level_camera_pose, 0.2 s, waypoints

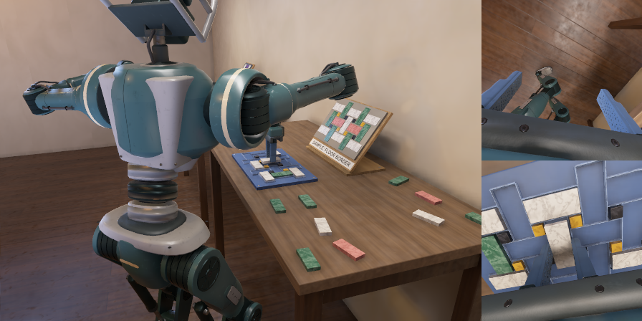R 99 440 1172, 0 100 0, -27 0 96, 29. L -420 333 1281, 0 100 0, 86 0 50, 110. Base. Camera 485, -1 36 93, 100 3 0
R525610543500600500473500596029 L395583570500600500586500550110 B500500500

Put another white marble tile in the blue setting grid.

R525613543500600500473500596001 L395583570500600501587500550110 B501500501
